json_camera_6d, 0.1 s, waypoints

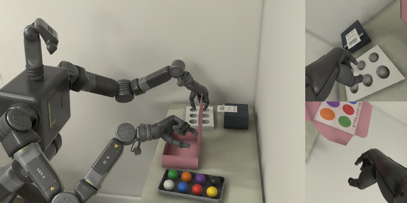R 130 128 1270, 85 36 -38, 52 -63 58, 28, tips 15 17 125, 15 76 126, 6 44 75, -10 40 66, -21 39 60. L 228 28 1794, 5 89 46, -99 -1 13, 20, tips 15 -22 124, 16 -71 125, 6 -43 74, -10 -40 66, -21 -39 60. Base. Camera 1727, -5 -89 -46
{"right": {"position": [0.130, 0.128, 1.270], "rotation": [0.031, 0.690, 0.723, 0.523, -0.627, 0.577], "gripper": 0.028, "thumb": [0.015, 0.017, 0.125], "index": [0.015, 0.076, 0.126], "middle": [0.006, 0.044, 0.075], "ring": [-0.010, 0.040, 0.066], "little": [-0.021, 0.039, 0.060]}, "left": {"position": [0.228, 0.028, 1.794], "rotation": [-0.118, 0.461, -0.879, -0.992, -0.008, 0.129], "gripper": 0.020, "thumb": [0.015, -0.022, 0.124], "index": [0.016, -0.071, 0.125], "middle": [0.006, -0.043, 0.074], "ring": [-0.010, -0.040, 0.066], "little": [-0.021, -0.039, 0.060]}, "base": [0.000, 0.000, 0.000]}

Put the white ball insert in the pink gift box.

{"right": {"position": [0.130, 0.160, 1.268], "rotation": [-0.247, 0.373, 0.894, 0.705, -0.564, 0.430], "gripper": 0.028, "thumb": [0.015, 0.017, 0.125], "index": [0.015, 0.076, 0.126], "middle": [0.006, 0.044, 0.075], "ring": [-0.010, 0.040, 0.066], "little": [-0.021, 0.040, 0.060]}, "left": {"position": [0.228, 0.028, 1.794], "rotation": [-0.117, 0.464, -0.878, -0.992, -0.007, 0.128], "gripper": 0.020, "thumb": [0.015, -0.022, 0.124], "index": [0.016, -0.071, 0.125], "middle": [0.006, -0.043, 0.075], "ring": [-0.010, -0.040, 0.066], "little": [-0.021, -0.039, 0.059]}, "base": [0.000, 0.000, 0.000]}
